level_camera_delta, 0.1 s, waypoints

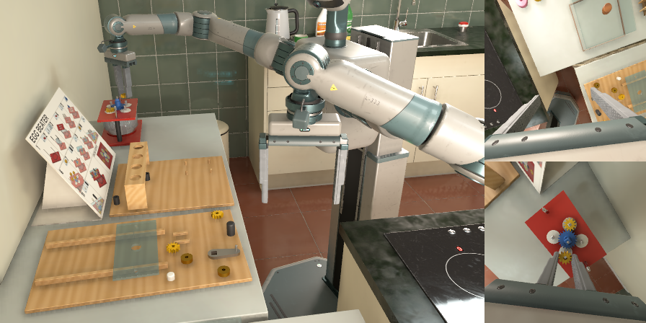R -462 582 1730, 1 100 1, -81 0 59, 33. L 108 480 787, 0 100 0, -100 0 5, 128. Base. Camera 743, -1 46 89, 100 1 0

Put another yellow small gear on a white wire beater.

R499517499500499499494 L500500500500501500500 B500500499
